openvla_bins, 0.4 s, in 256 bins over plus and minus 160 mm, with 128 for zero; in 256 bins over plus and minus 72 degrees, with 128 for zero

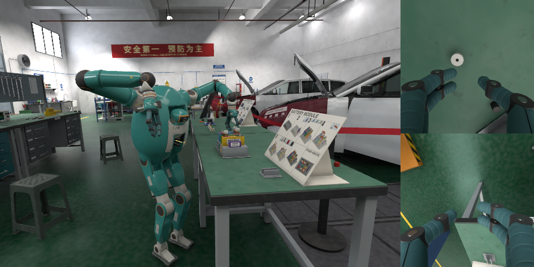R -196 -4 937, 16 98 -11, 13 9 99, 31, tips 0 -25 146, 12 24 147, -12 24 147. L 246 -36 1662, 6 99 16, 70 7 -71, 32, tips 0 25 146, 12 -24 147, -12 -24 146. Base. Camera 378, -3 -98 -19

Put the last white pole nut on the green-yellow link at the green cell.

128 128 128 128 128 128 63 128 128 128 128 128 128 128 128 128 130 137 142 129 111 129 65 128 128 128 128 128 128 128 128 128 128 128 128
